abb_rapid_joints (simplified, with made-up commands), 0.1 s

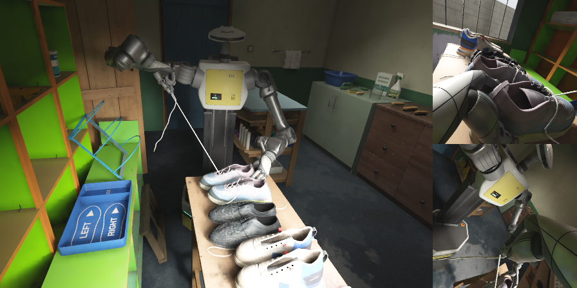R joints 87 82 -75 89 -30 95 70, 504 -280 595, 10 27 -96, -71 69 12, 0, tips 21 62 131, 16 69 138, 7 49 68, -11 47 60. L joints 19 28 -29 108 35 -47 63, 648 79 237, 6 -78 -63, -100 -6 -2, 66, tips 11 -5 134, 27 -87 136, 8 -88 135, -11 -91 131. Torso joints 686. Base. Camera 1611 -123 869, -90 6 -43, 4 100 5
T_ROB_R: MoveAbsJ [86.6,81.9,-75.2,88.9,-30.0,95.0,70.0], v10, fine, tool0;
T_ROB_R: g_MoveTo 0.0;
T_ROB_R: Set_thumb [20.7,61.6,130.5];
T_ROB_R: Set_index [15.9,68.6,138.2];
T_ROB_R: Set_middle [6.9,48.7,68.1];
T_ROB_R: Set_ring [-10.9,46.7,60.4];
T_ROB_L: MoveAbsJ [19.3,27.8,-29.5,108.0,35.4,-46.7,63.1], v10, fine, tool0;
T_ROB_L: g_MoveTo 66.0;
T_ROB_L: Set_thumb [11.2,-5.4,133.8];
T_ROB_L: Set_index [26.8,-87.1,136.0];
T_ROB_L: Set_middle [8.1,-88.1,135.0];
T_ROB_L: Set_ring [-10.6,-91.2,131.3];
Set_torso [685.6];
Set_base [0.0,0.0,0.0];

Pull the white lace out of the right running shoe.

T_ROB_R: MoveAbsJ [89.0,82.0,-75.0,90.2,-28.6,97.0,70.8], v150, fine, tool0;
T_ROB_R: Set_thumb [23.9,90.7,111.0];
T_ROB_R: Set_index [27.6,13.2,107.6];
T_ROB_R: Set_middle [6.9,48.0,67.9];
T_ROB_R: Set_ring [-10.9,46.8,60.4];
T_ROB_L: MoveAbsJ [19.0,27.5,-29.6,107.3,35.1,-46.6,63.1], v60, fine, tool0;
T_ROB_L: g_MoveTo 51.1;
T_ROB_L: Set_thumb [16.2,-58.4,121.8];
T_ROB_L: Set_index [22.9,-57.0,129.0];
T_ROB_L: Set_middle [6.3,-69.5,131.3];
T_ROB_L: Set_ring [-11.0,-84.5,131.1];
Set_base [0.0,-0.1,0.0];
